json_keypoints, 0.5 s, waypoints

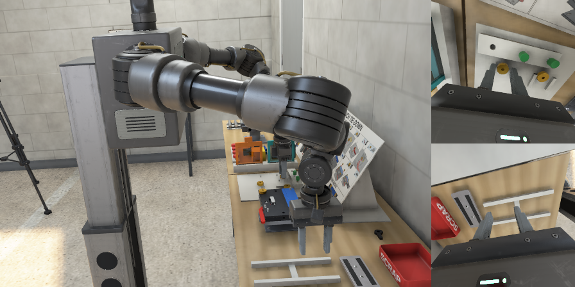R 440 -278 96, 1 0 -100, -100 -3 -1, 46. L 469 339 24, 0 0 -100, 0 -100 0, 31. Base. Camera 232 -1069 637, -1 95 -32, 100 -1 -6
{"right": {"points": [439.1, -278.2, 215.6, 472.9, -277.0, 95.8, 406.5, -278.8, 95.5]}, "left": {"points": [468.9, 339.9, 143.8, 469.0, 313.9, 23.9, 468.9, 365.1, 23.8]}, "base": [0.0, 0.0, 0.000]}

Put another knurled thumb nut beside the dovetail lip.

{"right": {"points": [439.9, -278.0, 215.7, 473.0, -277.1, 95.6, 406.5, -278.8, 95.7]}, "left": {"points": [469.4, 340.1, 137.1, 469.6, 329.6, 17.1, 469.5, 349.8, 17.1]}, "base": [-0.1, 0.0, 0.000]}
